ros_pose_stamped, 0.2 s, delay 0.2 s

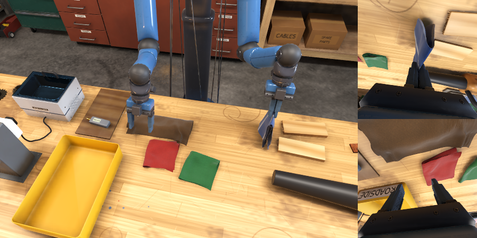R 609 -147 995, 34 -4 -94, 10 99 -1, 70. L 522 355 1048, 37 -3 -93, 9 100 0, 7. Camera 1181 131 1799, -61 -13 -78, -16 99 -4
right_pose: {position: {x: 0.6089, y: -0.1468, z: 0.9951}, orientation: {x: 0.048, y: 0.983, z: -0.014, w: 0.174}}
right_gripper: {position: 0.0704}
left_pose: {position: {x: 0.5216, y: 0.3546, z: 1.0477}, orientation: {x: 0.044, y: 0.981, z: -0.007, w: 0.189}}
left_gripper: {position: 0.0073}

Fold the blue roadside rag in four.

right_pose: {position: {x: 0.6091, y: -0.1467, z: 0.9951}, orientation: {x: 0.048, y: 0.983, z: -0.014, w: 0.174}}
left_pose: {position: {x: 0.5215, y: 0.3547, z: 1.0477}, orientation: {x: 0.044, y: 0.981, z: -0.007, w: 0.189}}
left_gripper: {position: 0.0075}
